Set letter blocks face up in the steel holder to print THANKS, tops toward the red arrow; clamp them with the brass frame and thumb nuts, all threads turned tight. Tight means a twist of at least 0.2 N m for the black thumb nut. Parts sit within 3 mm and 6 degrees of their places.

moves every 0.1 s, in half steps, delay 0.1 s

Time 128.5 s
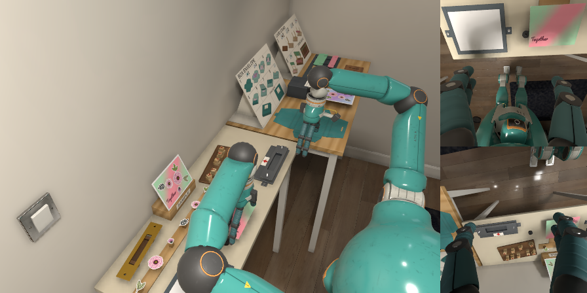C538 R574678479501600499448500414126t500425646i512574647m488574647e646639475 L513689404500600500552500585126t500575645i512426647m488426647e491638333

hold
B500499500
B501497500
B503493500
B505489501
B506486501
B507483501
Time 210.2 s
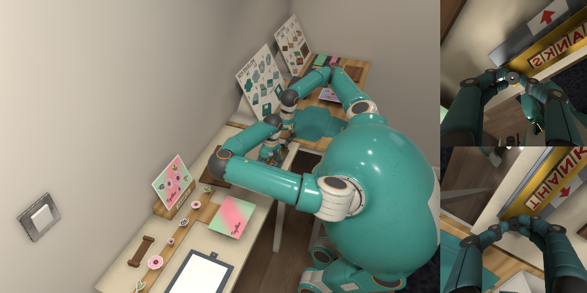C538 R566733544498600500400498493015t500483645i512515646m488516646e623673594 L544732500498600499598502521016t500517645i512483646m488484646e500671441

R497502500500612500500 L497504497500618500500
R497500500500612500500 L496504498500618500500t500492497m500503499
R497502500499610501500e496496498 L497504500500618500500e497502494
R497502500499610501500 L497504500501618501500
R497500500500612500500 L497504500501618501500
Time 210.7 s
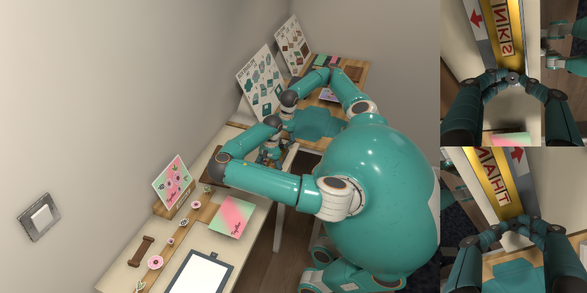C538 R566733544499600501434499576015t500483645i512515646m488516646e622674594 L544732499498600501572502431016t500517645i512483646m488484646e499672440

R499502501499610499500 L496504501500618500500
R499502501499608501500 L496504501500616500500
R499502501499598501500e500494500 L496504501500604500500
R499502501500582500500 L499504501500584500500
R499502501500548500500 L499504501500548500500
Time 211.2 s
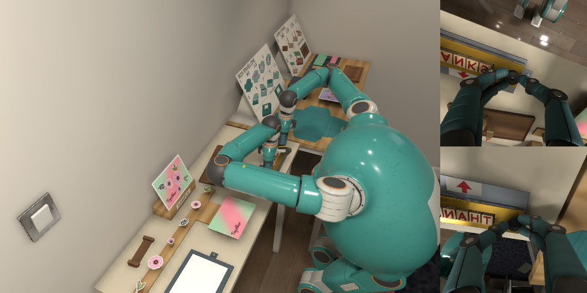C538 R565733544500600501535499594015t500483645i512515646m488516646e620673594 L543732499500600502468502405016t500516644i512483646m488484646e498674438

R499502501500516500500 L499504501500518500500
hold
R500502500500500500500
hold
Rt500506498i500496499m500495498 L499502501500498500500t500494498i500506498
R500500500501492499500t500502499i500499499m500498499 L500500500501490499500t500498500i500502500m500501500
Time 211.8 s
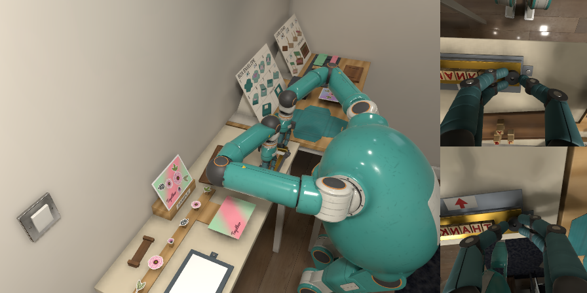C538 R565733544500600502548498588015t500483645i512515646m488516646e620673594 L543732499500600502455502411016t500516644i512483646m488484646e498674438

R501498499503476497500t500499500i500501500m500501500 L500500500503476497500t500501500i500499500m500499500e497494491
R501496499501442499500t500498500i500502500m500502500 L501500499501442499500t500502500i500498500m500498500
R501496499501408501500t500497500i500503500m500503500 L501498499500408500500t500502500i500498500m500498500
R503500500501392501500m500503500 L503498500500392500500
R503500500501388499500t500499500 L503500500500390500500
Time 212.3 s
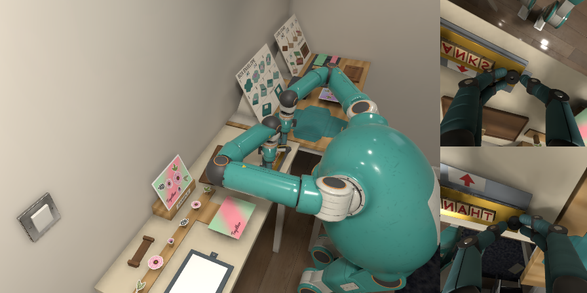C538 R566732543499600503498497600020t500480645i512518646m488518646e620673594 L544732499499600503505503400021t500519645i512481647m488481646e498673438

R501500501501388499500t500499500i500502500m500502500 L503500500500390500500e505492512
R501500501501390499500e510494502 L501500501500390500500t500501500i500499500m500499500
R501500501500388500500 L503500503500390500500
R501500501500388500500t500499500i500501500 L503500503499390499500
R501502501501388501500 L500502503499390499500t500501500m500499500
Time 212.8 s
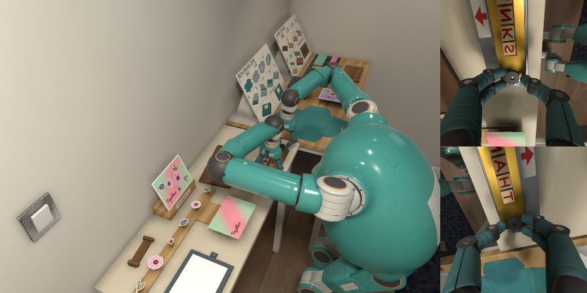C538 R566733544497600500408497539024t500479645i512520646m488521646e623673594 L544732500497600501593503463023t500520645i512480647m488480646e500672441

R500500503503390500500 L500500503500390500500e503488506
R500500503501388499500 L500500503500388500500t500502501
R500500503501388499500 L499500501500388500500
R500500503500388500500e506496500 L499500501497390500500
R499500501500388500500 L499500501497390500500
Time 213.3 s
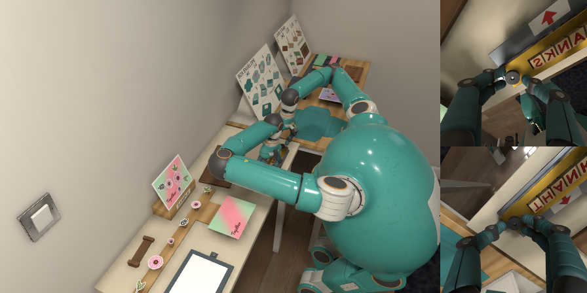C538 R566733544498600498420497440025t500478645i512521646m488521646e625673594 L544732500498600497579504561025t500522646i512480647m488480646e500670442

R497500503503388500500 L499500501500388500500
R497500500503388500500 L497500503500388500500
R497500500501388499500 L496500501500390500500e499492496
R497500500501388499500 L497500500500390500500
R497500500500388500500e490498498 L499500499500390500500
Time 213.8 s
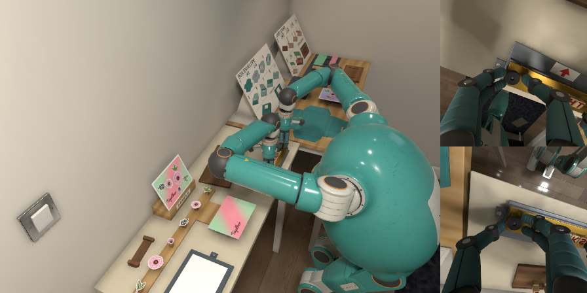C538 R566732545501600497512497401025t500478645i512521646m488521646e623675594 L543732500501600497488503599025t500522646i512480647m488480646e500669441

R499500499500390500500 L499500499500390500500
R499500499501388499500 L499500499499388499500
R499500499503388500500 L497500500499388499500e499488493
R499500499501388501500 L496500498499390501500
R499500499500388500500 L500500497499390501500
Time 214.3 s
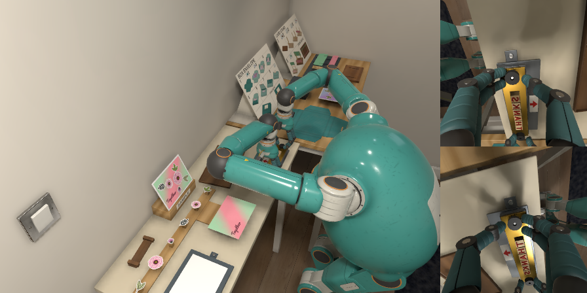C538 R565733544503600499587497451025t500478645i512521646m488521646e620676594 L543732500503600499413504549025t500522646i512480647m488480646e499667440

R499502496501388499500 L502500496500390500500
R500502497501392499500 L500502497500392500500
R500502497500402500500e497498500 L499502499499402499500e500490494
R501502499500420500500 L500502497499418499500
R500502500501452501500 L501500499500452500500
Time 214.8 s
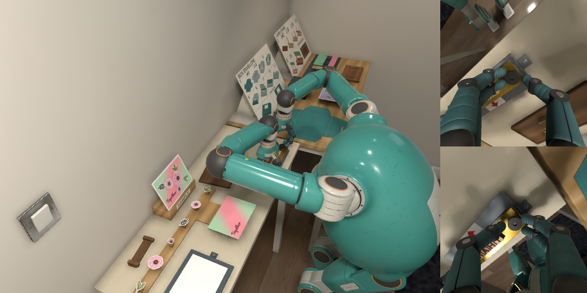C538 R565733544503600502586497550025t500478645i512521646m488521646e618677594 L543732499503600502413503450025t500522646i512480647m488480646e499664438

hold
R500500500500498500500 L500500500500498500500
hold
Rt500503500i500496500m500496500 Lt500495500i500505500m500503501
R500500500500504500500 L500500500500504500500t500494500m500504501
R500500500500512500500t500503501i500496500m500496500 L500500500500512500500m500505500
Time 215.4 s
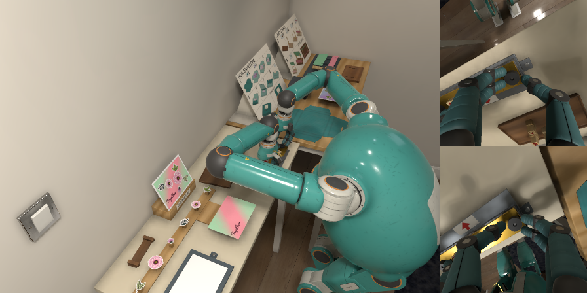C538 R565733544502600502583497556022t500480645i512519646m488519646e618677594 L543732499503600502417503444022t500520646i512481647m488481647e499664437

R500500500500534500500t500501501i500499500m500499500 L499500501500534500500t500498499i500502499m500501499
R499500501500560500500t500501499i500499499m500498499 L499502501500560500500t500495497i500505498m500503498
R499500501497586500500t500503498i500497499m500497499 L499502501500586500500t500496498i500504498m500502499
R499500501497604500500t500502499i500498499 L500500503500604500500i500505498m500502499
R501500501499614501500t500502499m500497499e507492502 L500500503500612500500t500496498e504504507
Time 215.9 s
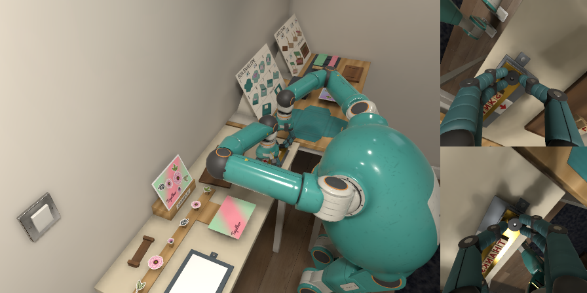C538 R565733544503600500600497497018t500482644i512517646m488517646e619677594 L543732500503600500400504504017t500517645i512483646m488483646e499667439

R501500501500616500500t500503499i500497499m500496499 L501500501503616500500t500495498i500506498m500504499
R501500501500616500500t500504499 L501498501503616500500
R501500501499616501500i500496499m500495499 L501498501500616500500
R501500501499616501500t500504499e511490500 L501500501500616500500
R501500501497616500500t500504499 L503500500500616500500
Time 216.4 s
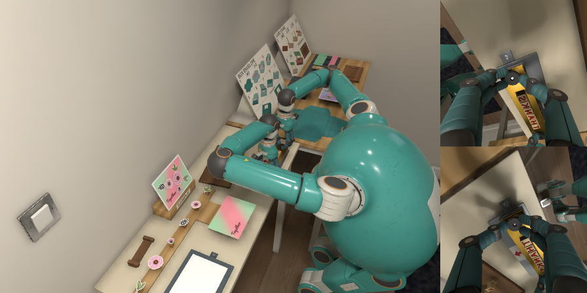C538 R566733545502600498554497416016t500483644i512516646m488517646e621676594 L543732500502600497447504585016t500517645i512483646m488484646e500668440

R500500500499616499500 L503498500501616501500
R501500499500616500500t500505498i500495499m500495498 L503498500501616501500e503498506
R501500499500616500500i500496499 L501500499500616500500
R503500500499616501500t500506498i500495499m500495498 L501500499500616500500
R501500499499616501500t500504499i500497499m500496499 L501498499501614499500
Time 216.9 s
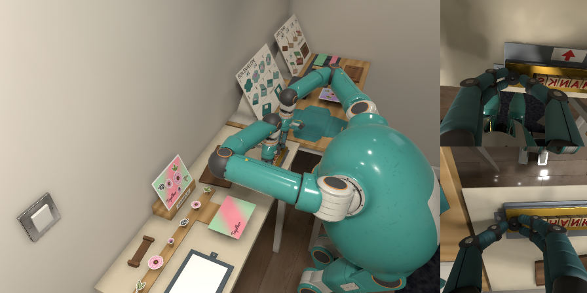C538 R566733544499600497450497413016t500483644i512515646m488516646e624674594 L544732500498600497550504587016t500517645i512484646m488484646e500670442

R501500499499616501500e501492499 L501498499500614500500
R501500499497616500500i500496499 L500498497500616500500
R501500499497616500500t500505499 L500498497500616500500e497498494
R500500497499616499500 L500498497501614499500
R500500497500616500500 L500498497501616499500
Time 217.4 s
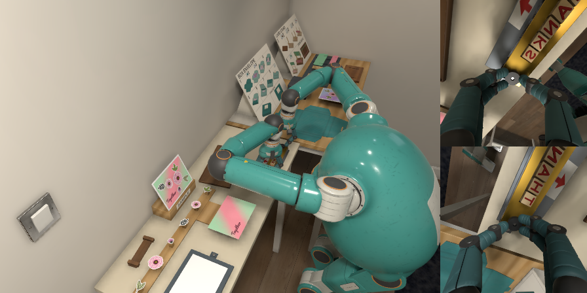C538 R566733544497600499400497504016t500483645i512516646m488516646e624673594 L544732500496600499600504497016t500517645i512484646m488484646e500671442

R499500499500616500500 L500498497500616500500
R499500499499616501500e489496497 L499498496501616501500
R499500499499616501500t500505498i500495498m500494498 L497498497501614501500
R499500499499616501500 L497498497500614500500
R499500499497616500500 L497498500500616500500t500493498i500506498e496500490
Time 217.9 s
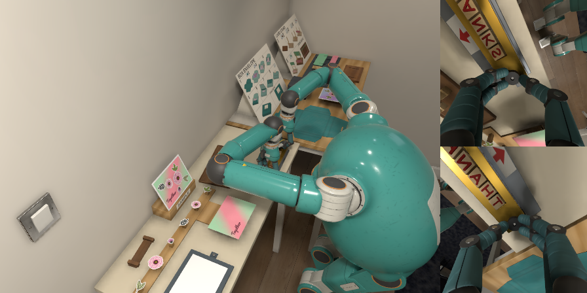C538 R566733544498600503456497590015t500483645i512515646m488516646e621673594 L544732499498600503545504411016t500517645i512483646m488484646e499673439

R499500499499614499500 L497498500500614500500t500492498i500507498m500504499
R499500499500600500500 L497498500500600500500t500492497m500505498
R499500499500582500500t500506498i500494498m500494498 L497498500500582500500i500508498
R499500499500548500500t500507498i500493498m500493498 L500498500500548500500
R500500500500516500500t500508497m500492497 L500498500500516500500t500494498i500507498
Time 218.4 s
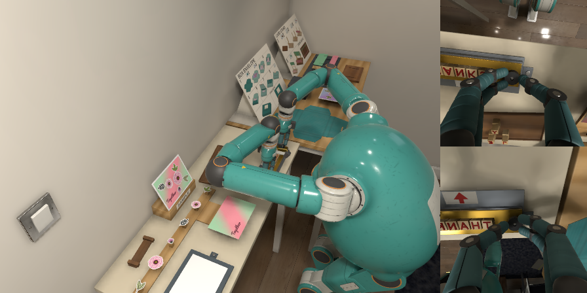C538 R565733544501600503545497589015t500484645i512515646m488516646e619674593 L543732499501600503456503410015t500516645i512483647m488484646e498674437

Lt500495499i500506498m500503499
Rt500506498i500494498m500494498
Rt500503499i500496499m500496499 Lt500495498i500505498
hold
Lt500496498m500502499
hold
Lm500503499
Lt500495498
Li500506498m500504499
hold
R500500497500496500500t500502499i500498499m500498499 L500498500500496500500t500497499i500503499m500502499
R500500497500488500500t500501500i500499500m500499500 L501496499500488500500t500501500i500499500m500499500
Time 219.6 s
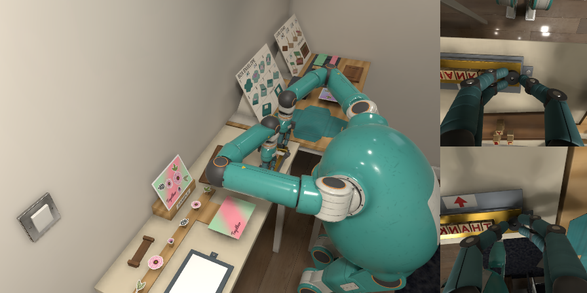C538 R565733544501600503545497589015t500483645i512515646m488516646e619674593 L543732499501600503456503410016t500517645i512483647m488483646e498674437

R500498497500460500500t500498500i500501500m500502500e504490502 L501496499500462500500t500502500i500498500m500498500
R501498499500422500500t500497500i500502500m500503500 L501496499500424500500t500503500i500497500m500497500
R501498499500398500500t500496500i500503500m500504500 L501498499500398500500i500497500m500497500e503490506
R503500500500392500500m500503500 L503500500500390500500t500502500m500499500
R501500501501390501500m500502500 L503500500500390500500
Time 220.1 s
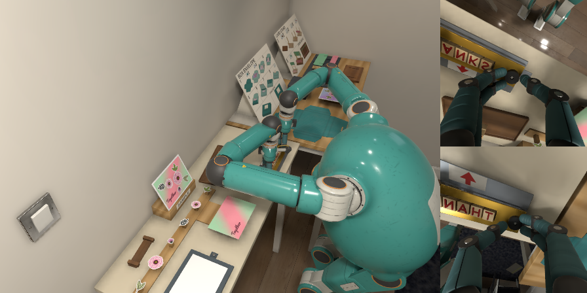C538 R566733543499600503485497599022t500480645i512519647m488519647e620674594 L544732499499600503515503401023t500520645i512480647m488480646e499672438

R501500501503388500500 L503498500500390500500t500501500m500499500
R503500503501388499500i500501500 L501500501500390500500t500501500e504488507
R503500503501388499500 L500500503500388500500t500501500
R503500503500388500500t500499500 L501500504499388499500
R501502501500388500500e507498499 L501502501499390499500
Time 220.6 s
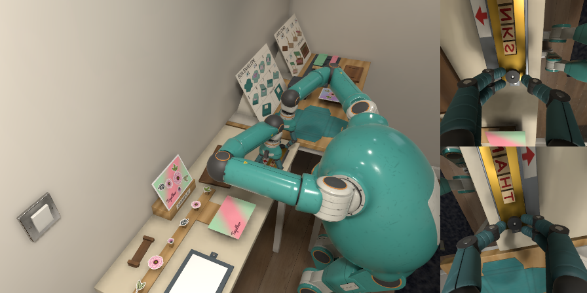C538 R566733544497600501407497537024t500479645i512520647m488521647e623674594 L544731499496600501593504463025t500521645i512479647m488479647e500671441

R497500503501388499500 L501500501500390500500
R498498504503388500500 L499500501500390500500e505494509
R500498503500390500500 L497500503500390500500
R499500501500390500500 L500500503500388500500
R499502501501388499500 L499500501499388499500e503492503
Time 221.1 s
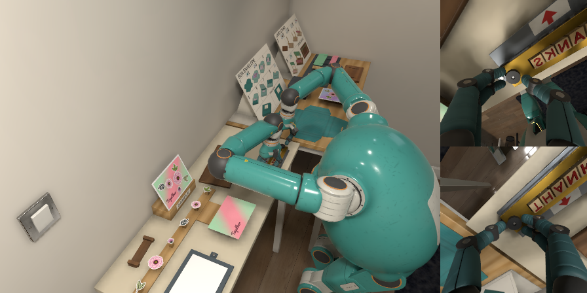C538 R566732544498600497421497439025t500478645i512521647m488521647e624674594 L544732500497600498579503561026t500522645i512479647m488479647e500670442

R499500501503388500500 L497500500499390499500
R497500500501388501500e493500498 L496500501499390501500
R497500500500388500500 L499500501499390501500
R497500500501388499500 L499500501500388500500
R497500500501390499500 L497498500500390500500e497490491
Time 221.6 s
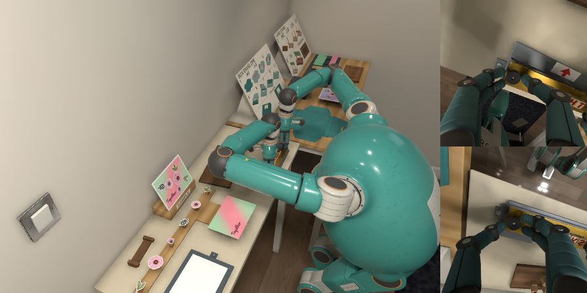C538 R566733544500600497503497400025t500478645i512521647m488521647e623675594 L544732500500600496498504600026t500522645i512479647m488479647e500669442

R499500499501388499500 L497500497500390500500
R499500499501388501500e493500498 L497500497500390500500
R499500499501388501500 L497500497499388499500
R497500497501390499500 L499500499499388499500
R500502497501390499500 L500502497499390499500
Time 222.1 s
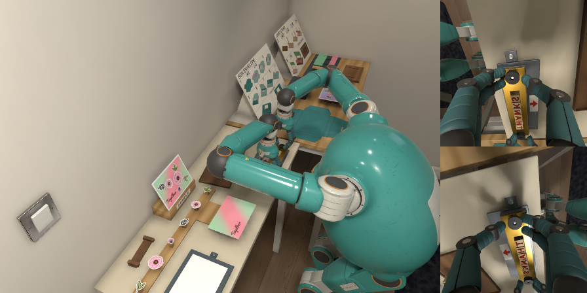C538 R565732544503600499588497453025t500478645i512521647m488521647e620676594 L543731500503600499413503549026t500522645i512479647m488479647e500666439

R499500499500388500500 L500500497500390500500e500486494
R500502497500396500500e499498501 L500502497500396500500
R500502497501408501500 L501502499500408500500
R501500499501434501500 L501500499500434500500
R501502499500470500500 L501502499499470499500
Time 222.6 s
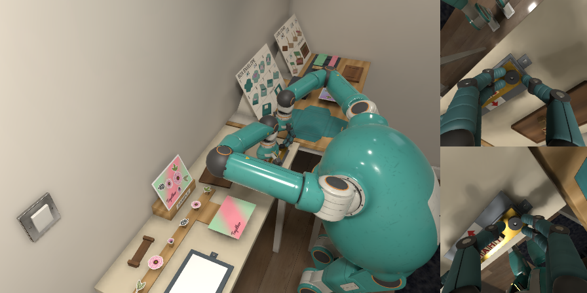C538 R565733543502600502586497552025t500478645i512521647m488521647e618677593 L543732499503600503413504450026t500522645i512479647m488479647e499663437

hold
R500500500500500500500 L499500501500500500500
hold
R500500500500502500500t500504500i500495499m500495500 L500500500500502500500t500495500i500506500m500505500
R500500500500506500500 L500500500500508500500
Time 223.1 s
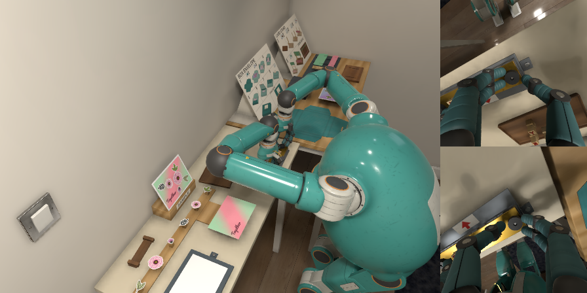C538 R565733543502600502582497558025t500478645i512521647m488521647e618677594 L543732499503600502417504444025t500522645i512479647m488479647e499663437

R499500501500522500500t500504500i500495500 L500500500500524500500m500505500
R499500501500546500500t500501500i500499500m500499500 L500500500500546500500t500499499i500502498m500501499
R499500501500572500500t500503499i500497499m500497499 L499502501500570500500t500496498i500504498m500502499
R499500501497596500500t500506498i500495498m500494498 L499500501501596501500t500495498i500505498m500503499
R500500500497612500500t500507497i500494497m500493497 L499500501501610501500i500504499m500503499
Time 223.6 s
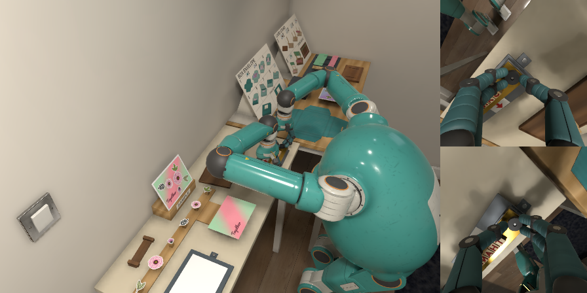C538 R565733544503600501598497519017t500483645i512516646m488517647e618677594 L543732500504600501401504483017t500517645i512483646m488483646e499665438

R500500500500616500500t500508497i500492497m500491497 L501500501500614500500t500495499i500505499m500504499e501504507
R500500500500616500500i500493498m500493498e507492502 L501500501500616500500
R501500501499616501500 L501500501501616501500
R501500501499616501500 L501500501501616501500t500494498i500505499m500504499
R501500501499616501500 L503500500500616500500
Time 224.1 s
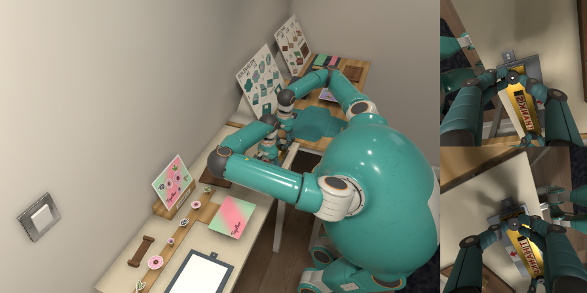C538 R565733544502600498563497422014t500484644i512515646m488516646e621676594 L543732500502600498439503579016t500517645i512484646m488484646e500667440

R500500500497616500500t500506498i500495498m500495498e513490502 L501500499500614500500
R501500499497618500500t500504499i500496499m500496499 L503500500500616500500
R501500499500616500500t500505499i500495499m500495499 L501500499500616500500t500493497m500504499
R501500499500616500500t500507497m500495498 L501500499501614499500t500492497i500506498e501500501
R501500499497616500500t500505498i500496499m500496499 L503500497501614499500
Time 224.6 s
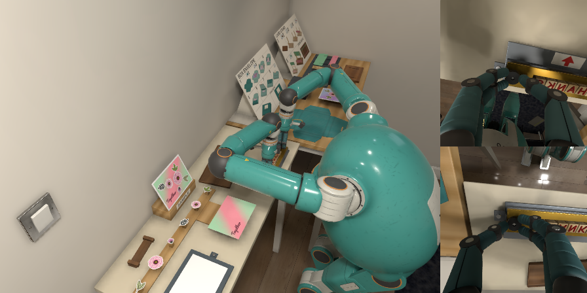C538 R566733544499600497451497413015t500483645i512515646m488515646e624674594 L544732500499600497550504587015t500517645i512484647m488484646e500669442

R501500499497616500500i500497499m500497499 L503500497501616501500t500491497m500505498
R501500499500616500500t500504499i500498499m500498499 L502500496501616501500
R500500497500616500500e493494498 L502500496500614500500
R500500497499616501500i500497499 L500500497500616500500
R500500497499616501500 L499500496500616500500
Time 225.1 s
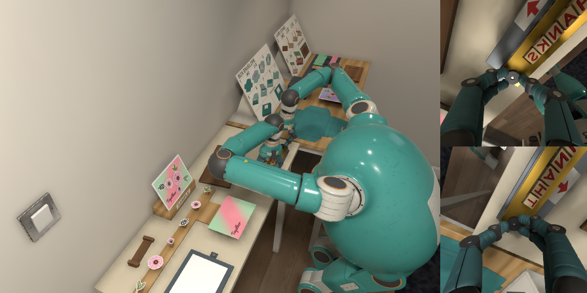C538 R566733544497600500400497503015t500483645i512515646m488516646e624673594 L544732500496600500600504497015t500516645i512484647m488484646e500671442

R500500497497616500500 L499500496500614500500t500493498e496500490
R499500496497616500500 L499500496500614500500
R497500497500616500500 L497500497500614500500
R497500497500616500500 L497500497500616500500
R499500499499616501500e489498497 L497500497500616500500t500494498i500505498m500504499
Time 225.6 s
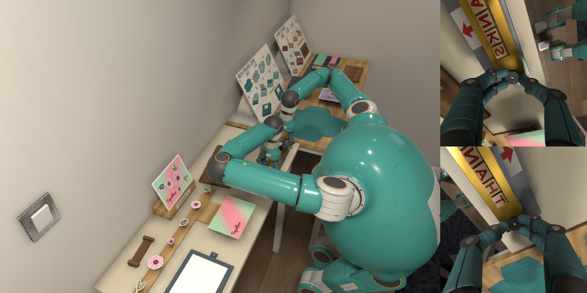C538 R566733543498600503456497590015t500483645i512515646m488516646e620675594 L544732499498600503545503411015t500516645i512484647m488484646e499672439

R499500499499616501500 L496500498500616500500t500495498
R499500499497608500500 L497500500501606499500m500504499e497500491
R497500500497594500500 L497500500501592499500
R499500499500566500500i500496499m500496499 L499500499500566500500
R499500499500532500500 L499500499500532500500t500497499i500504499m500503499
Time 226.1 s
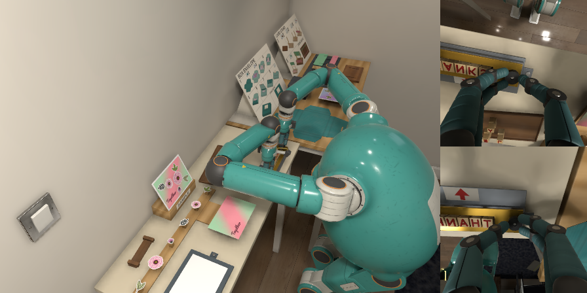C538 R565733543501600503539497592015t500484645i512516646m488516646e619674594 L543732499501600504463504407015t500516645i512483647m488484646e498673437

hold
hold
R501500499500490500500t500502499i500497499m500497499 L500498500500490500500i500503499m500502499
R501500499500476500500t500501500i500499500m500499500 L500498500500476500500t500499500i500501500m500501500
R501498499500440500500t500499500i500501500m500501500 L501498499499442501500t500501500i500499500m500499500
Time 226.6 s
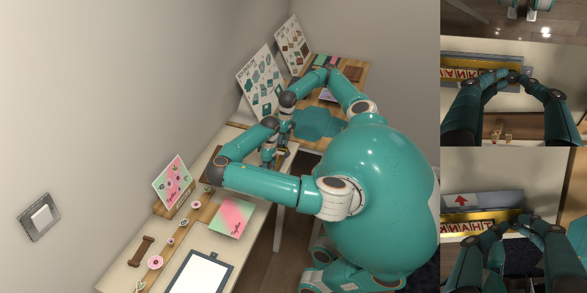C538 R565733543501600503539497592015t500484645i512516647m488516646e619674594 L543732499502600503463504407016t500517645i512483647m488483647e498673437

R501498499503408500500t500498500i500502500m500503500 L503496500499408501500t500502500i500498500m500498500
R501500499503392500500t500496500i500503500m500504500e507492502 L503498500500394500500t500504500i500497500m500497500
R503500500500388500500m500504500 L501500501500390500500i500497500
R501500501500388500500 L501500501500388500500t500503500e504490510
R503500503501390499500t500498500i500502499 L503500503500388500500
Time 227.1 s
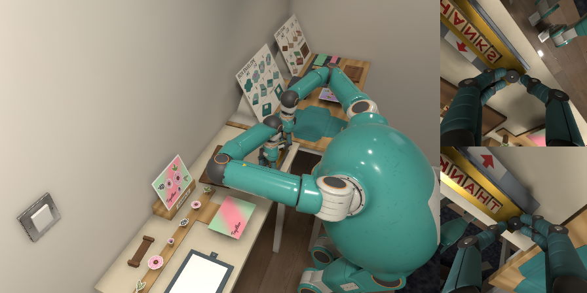C538 R566733543498600502446497584023t500480645i512520647m488520646e621674594 L544732499498600503554503416024t500521646i512479647m488480647e499671439

R503500503501388499500 L503500503500390500500
R501500501501388499500i500501500 L501500501500390500500t500501500
R500500503500390500500e510494502 L501500501499390499500e505492509
R500500503500388500500t500499500 L500500503499388499500
R500500503501388501500t500499501 L500500503500388500500
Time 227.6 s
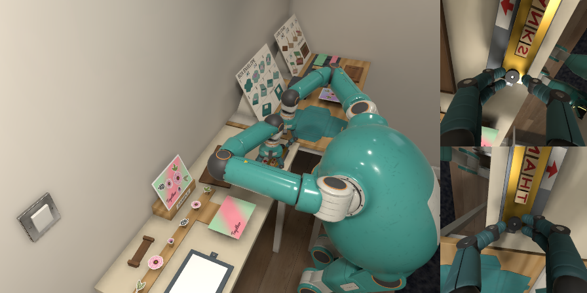C538 R566733544497600499400497496025t500479645i512521647m488521646e624673594 L544731500497600499600503504026t500522646i512479647m488479647e500670441

R500500503503390500500 L500500503500390500500
R497498503501388499500 L499500501500390500500e503490503
R499500501501388499500 L499500501499390501500
R499502501500388500500 L499500501499388501500
R499502501500388500500e497500500 L499500501500390500500
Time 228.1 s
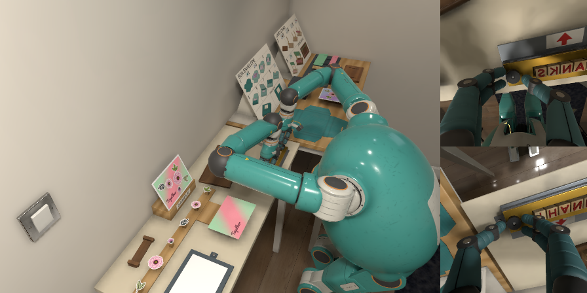C538 R566733544499600497453497412026t500478646i512521647m488521646e624675594 L544732500498600496547504588026t500522646i512479647m488479647e501668443

R497500500503388500500 L496500501500390500500
R497498500503388500500 L497500500500390500500e497488491
R497500500501388499500 L497500500500388500500
R497500500500388500500 L497500500500388500500
R497502497500388500500 L497502497499388499500
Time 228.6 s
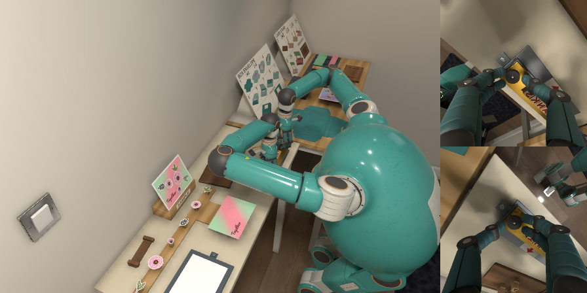C538 R565733544502600497553497415026t500478646i512521647m488521646e622676594 L543732500502600497448503586026t500522646i512479647m488479647e500666441

R499500499501388499500 L497500497499390499500
R499500499503388500500 L499500499500390500500e498484489
R499500499501390501500 L500500497500390500500
R500500497500388500500 L500500497500388500500
R502502496501390499500e490500498 L500502497500390500500
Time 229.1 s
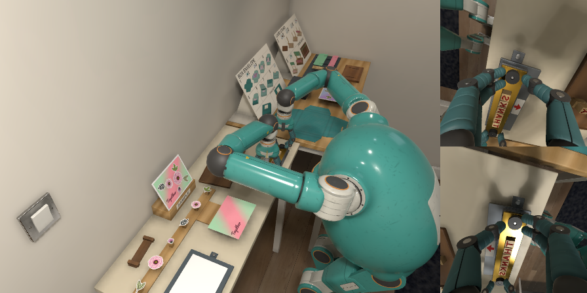C538 R565733544503600500600497493026t500478646i512521647m488521646e619677594 L543732500504600500400504509026t500522646i512479647m488479647e500664438

R500502497501402499500 L501500499500402500500
R500502497500420500500 L500500497499420499500
R501500499500452500500 L500500500499454499500
R500500500 L500502500500484500500
hold
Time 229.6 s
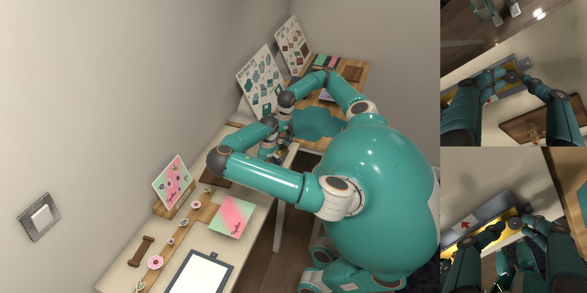C538 R565733543503600502581497559026t500478646i512521647m488521646e618678593 L543732499503600502417504444026t500522646i512479647m488479647e499663437

L500500500500500500500
Rt500505500i500495500m500496500 L500500500t500496500i500505500m500505500
R500500500500504500500t500506500 L500500500500504500500t500495500i500506500
R500500500500512500500i500495500m500495500 L500500500500512500500t500495500e503494503
R500500500499534501500t500502499i500498499m500499500 L500500500500534500500t500498499i500503499m500502499
R499500501499558501500t500504498i500496498m500497499 L499500501500560500500t500496498i500504498m500504498
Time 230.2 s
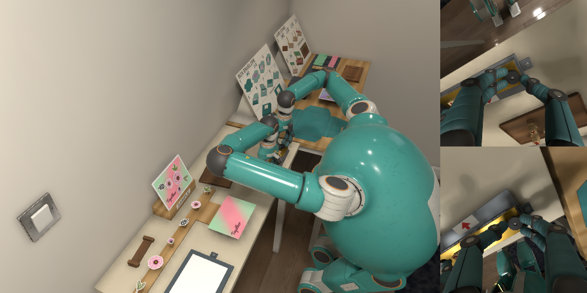C538 R565733543503600502585497553017t500483646i512518647m488518647e618678594 L543732499503600502414504449018t500518646i512483648m488483647e499662437

R499502501500584500500t500505497i500496498 L499500501500586500500t500496498i500505498
R500500500500602500500m500496499e504492502 L499500501500604500500t500495499i500506498m500505499
R501500501499608501500t500505498i500496499m500495498 L499500501500612500500t500495499m500505499
R501500501499610501500t500503499i500497499m500497499 L501500501501616501500t500494498i500506498
R501500501499612499500t500502499i500498499m500499499 L501500501501616501500t500495498
